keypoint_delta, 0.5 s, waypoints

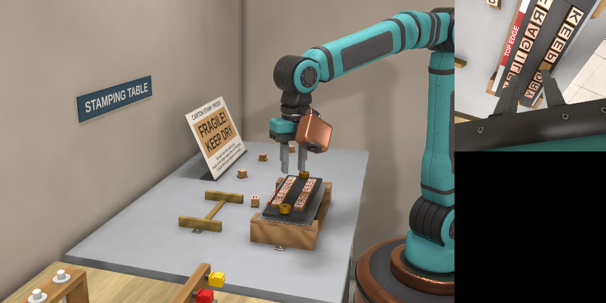R 156 380 1108, 0 100 0, 95 0 33, 34. Camera 527, 0 29 96, 100 1 0

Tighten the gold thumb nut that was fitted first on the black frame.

R477508438548500463454500535
